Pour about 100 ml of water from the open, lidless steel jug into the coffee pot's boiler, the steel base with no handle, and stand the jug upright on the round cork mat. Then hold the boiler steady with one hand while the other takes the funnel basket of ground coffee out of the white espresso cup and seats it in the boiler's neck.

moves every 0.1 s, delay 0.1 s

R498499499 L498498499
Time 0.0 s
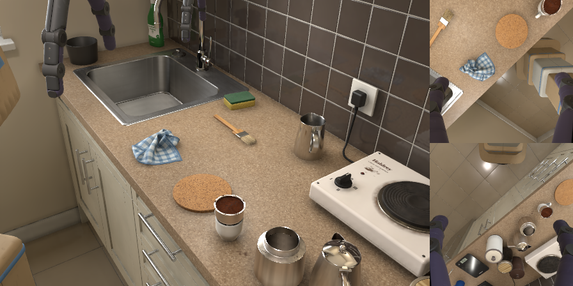C532 R462548378500600500520500598126t500426646i500574647e411481345 L492568480500600500480500402126t500575646i500426647e448488446

L500501501503502503500
L502506505509506507500
L504511509515510512500
L506514511518512516500
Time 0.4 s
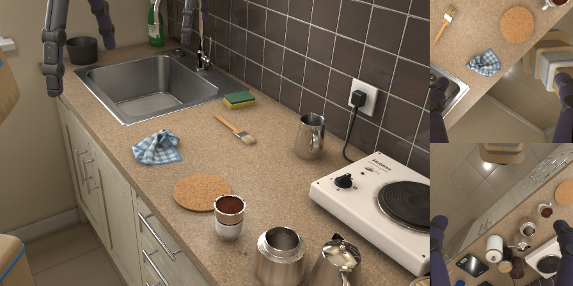C532 R462548378500600500520500598126t500426646i500574647e411481345 L492570482493599509474507404126t500575646i500426647e450490445

R498499498 L507517512520514518500
L507518513522515518500
L506517513522515518500
L505517514522515518500
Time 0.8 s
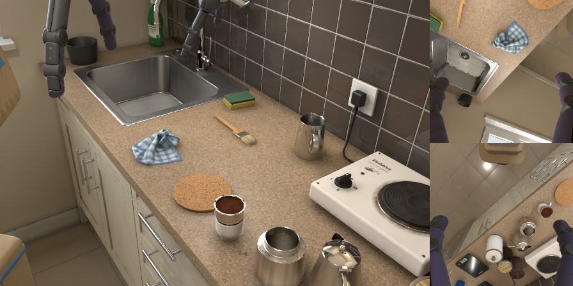C532 R463548377500600500520500598126t500426646i500574647e411481345 L496578490471585545448525419126t500575646i500426647e460508441

L507519516522516517500
L510521518521517516500
L516523522520520513500
L521524526518524510500
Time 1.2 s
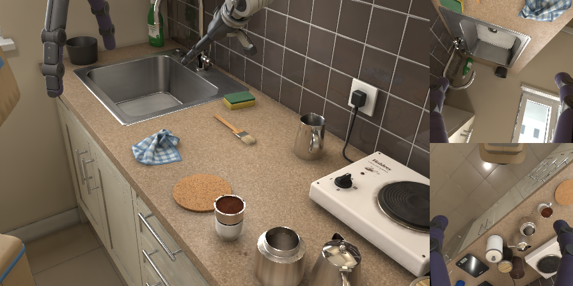C532 R462548377500600500520500598126t500426646i500574647e411481345 L500586497468562572426531440126t500575646i500426647e464524439

L524524528517526508500
L526524529516528507500
L528525530516529506500
L528524530515529506500
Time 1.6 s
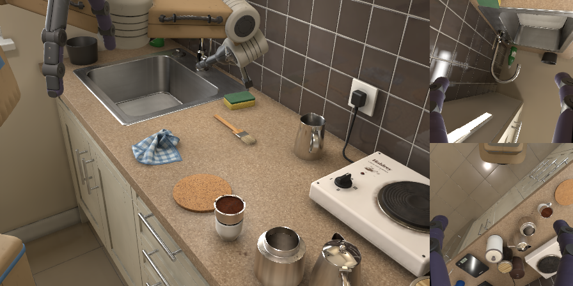C532 R462548377500600500520500598126t500426646i500574647e411481345 L514598512496536593406529485126t500575646i500426647e461556434

L529524532515529506500
L529523532515529506500
L528523532516529506500
L529523532516529506500e480544537
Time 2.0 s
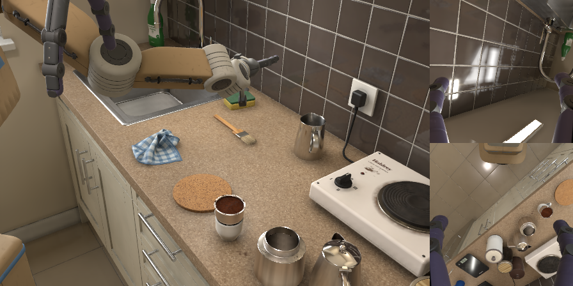C532 R462548378500600500520500598126t500426646i500574647e411481345 L526608524527520594405520524126t500574646i500426647e455574439

L529522532515529506500e483535547
L529522533515529507500e486526560
L526520526513530507500e486518561
L523516516509531508500
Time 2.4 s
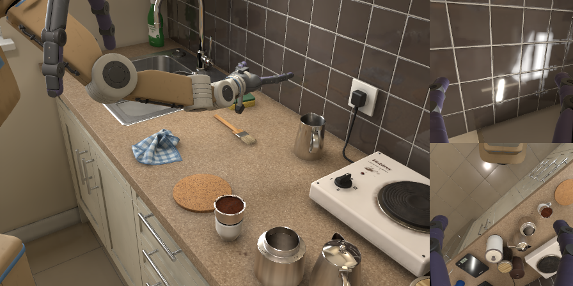C532 R462548378500600500520500598126t500426646i500574647e411481345 L539619537562505579421500562126t500574646i500426647e448590458

L519509501503532509500
L514503487498531510500
L512498476495531511500
L511496472493531511500
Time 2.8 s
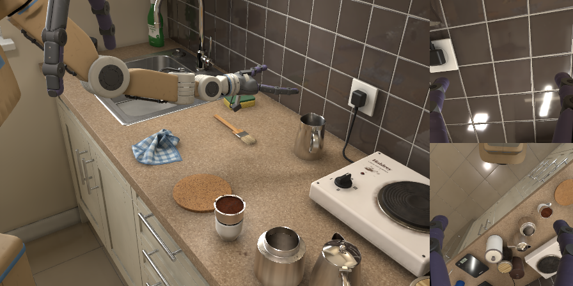C532 R462548377500600500520500598126t500426646i500574647e411481344 L549625533590516540461490592126t500574646i500426647e438596477

L510496472493530512500
L510496473494529512500
L509496477494525510500
L507495481495521508500
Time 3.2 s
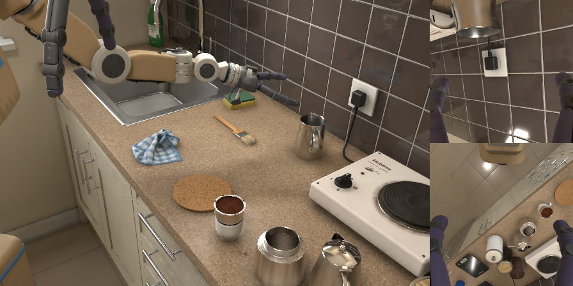C532 R462548378500600500520500598126t500426646i500574647e411481345 L553626522595532504497495600126t500574646i500426647e439592488

L503493487496514505500
hold
hold
hold
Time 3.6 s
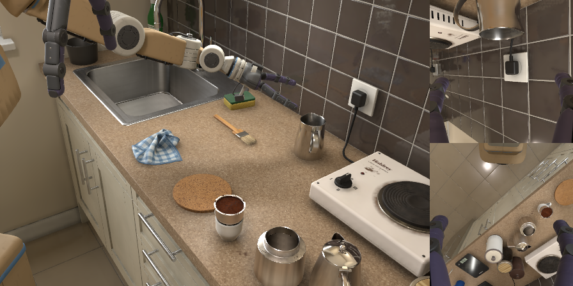C532 R463548378500600500520500598126t500426646i500574647e411481344 L555626518592537488513500599126t500575646i500426647e446579499

hold
hold
hold
R498500499
R498502499 Le501502499
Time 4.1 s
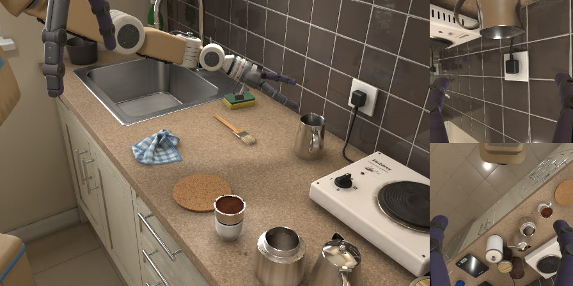C532 R463548378500600500520500598126t500426646i500574647e411481344 L555626518592537488513500599126t500575646i500426647e446578499

R497503498 Le500507497
R497505498e502509504 Le499510497
R498506498e503511504 L497496498e499511498
R498508499e503513505 Le499512498
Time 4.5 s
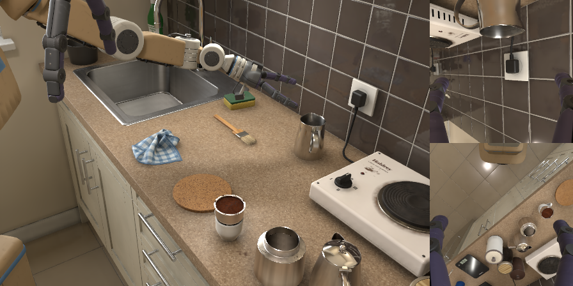C532 R462550377500600500520500598126t500426646i500574647e411482344 L555626518592537488513500599126t500575646i500426647e445582498

R498508499e502513505 Le499512498
R497510499e502514504 L497496498e499513499
R497512499e502516504 Le500514499
R497513499e502517504 Le501515499
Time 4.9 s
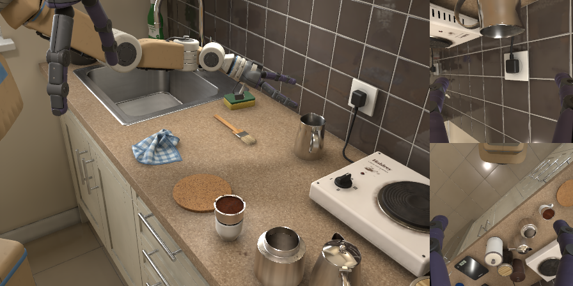C532 R462554378500600500520500598126t500426646i500574647e412487345 L555625518592537488513500599126t500575646i500426647e444588497

R498514498e501519505 Le502515499
R498515498e502520504 Le502515500
R497517499e502521504 Le502516500
R497518499e501522504 Le502517500
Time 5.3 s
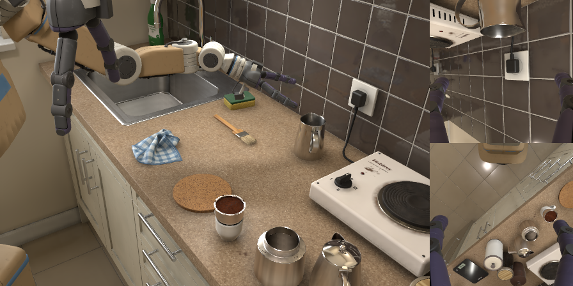C532 R462561378500600500520500598126t500426646i500574647e412494345 L555625517592537488513500599126t500575646i500426647e443596495

R498518498e501522504 Le504516501
R498519498e502523504 Le504515501
R498520499e503523503 Le505515502
R498521499e503523503 Le505514502
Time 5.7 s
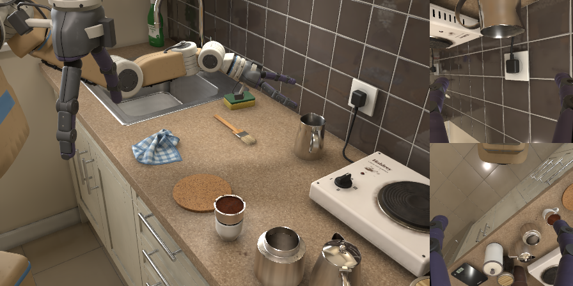C532 R462569377500600500520500598126t500426646i500574647e413502345 L555625517592537488513500599126t500574646i500426647e443604495

R498522499e503523502 Le505514502
R497522498e503524501 Le506513502
R497522498e504524501 Le506513503
R498521499e502524503 Le506512503
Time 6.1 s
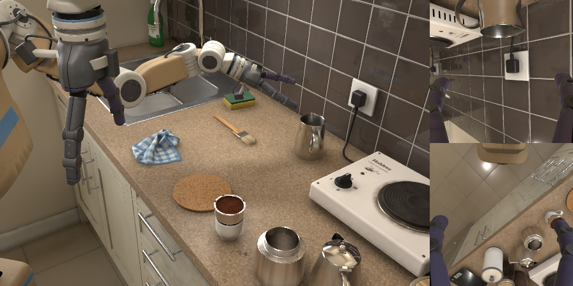C532 R462580377500600500520500598126t500426646i500574647e414514344 L555625517592537488513500599126t500574646i500426647e445613495

R498520499e502523504 Le507512503
R497519499e501523504 Le507511502
R497520499e502523503 Le507511503
R498519499e502522504 Le507510503
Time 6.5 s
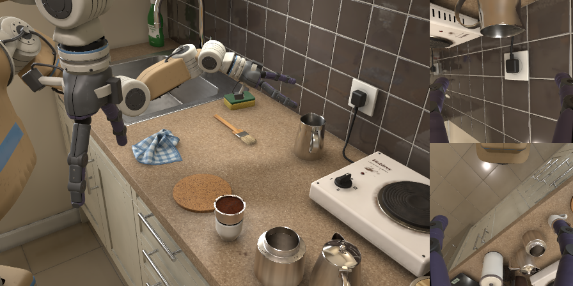C532 R462588378500600500520500598126t500426646i500574647e414521344 L555625518592537488513500599126t500575646i500426647e447618496

R498519498e502522504 Le507509503
R498519498e502522503 Le507509503
R498519499e502522503 Le507509503
R498518499e501522504 Le507508503
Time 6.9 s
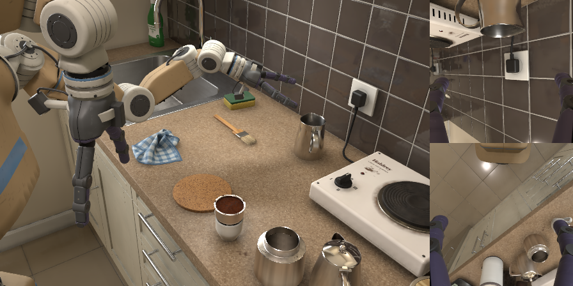C532 R463596377500600500520500598126t500426646i500574647e415529344 L555625517592537488513500599126t500575646i500426647e449623496

R497519499e502522503 Le507508503
R497519498e502522503 Le507507503
R498519498e502522503 Le508507503
R498519499e502523504 Le508507503
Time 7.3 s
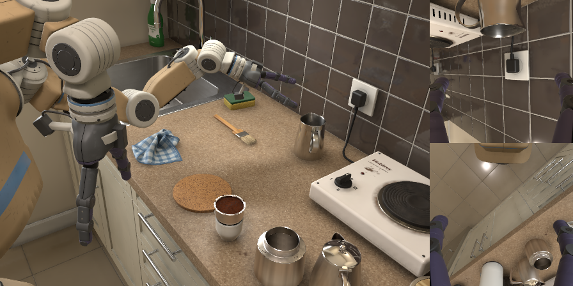C532 R462606377500600500520500598126t500426646i500574647e416540344 L555625517592537488513500599126t500575646i500426647e453628497

R498519499e502523504 Le507507503
R498519499e501522503 Le507506503
R498518499e501522504 Le507506503
R497517498e501522504 Le507506503
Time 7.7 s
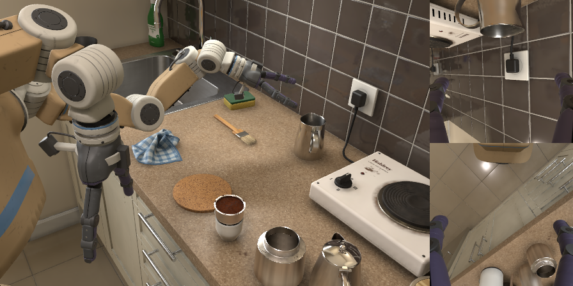C532 R463614378500600500520500598126t500426646i500574647e416549344 L555625517592537488513500599126t500574646i500426647e455632498

R497516499e500522506 Le507506503
R498514499e499520506 L498498499e506505502
R498513499e501517505 Le505504502
R498512498e502515503 Le504503502
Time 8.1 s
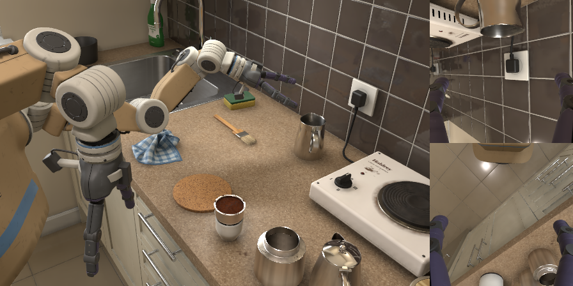C532 R462620378500600500520500598126t500426646i500574647e416555345 L555625518592537488513500599126t500575646i500426647e458634499

R498511498e502514503 L498499498e503502502
R498510499e502513503 Le503502501
R498507499e502510503 Le503502502
R497506499e502509503
